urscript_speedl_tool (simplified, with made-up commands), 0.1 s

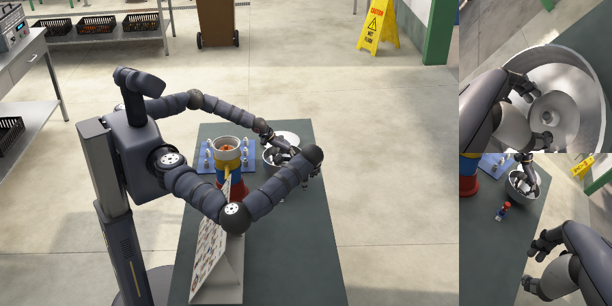R 185 1033 1331, -1 100 4, 10 -4 99, 27, tips 15 26 124, 24 67 125, 6 68 125, -10 40 66, -21 39 59. L 155 1290 1832, 0 100 0, -100 0 3, 53, tips 15 -13 125, 24 -81 126, 6 -80 126, -10 -40 66, -21 -39 60. Base. Camera 1336, -4 55 83, 100 7 0

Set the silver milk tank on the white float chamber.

right: speedl(in_tool([0.000, 0.000, 0.000, 0.00, 0.00, 0.00]), a=5)
right: rq_move(185)
right: set_thumb([0.000, 0.000, 0.000])
right: set_index([0.000, 0.000, 0.000])
right: set_middle([0.000, 0.000, 0.000])
right: set_ring([0.000, 0.000, 0.000])
right: set_little([0.000, 0.000, 0.000])
left: speedl(in_tool([0.000, -0.004, 0.067, 0.00, 0.00, 0.00]), a=5)
left: rq_move(165)
left: set_thumb([0.000, -0.036, 0.001])
left: set_index([0.000, 0.046, 0.000])
left: set_middle([0.000, 0.055, 0.000])
left: set_ring([0.000, 0.000, 0.000])
left: set_little([0.000, 0.000, 0.000])
set_base([0.000, 0.000, 0.00])
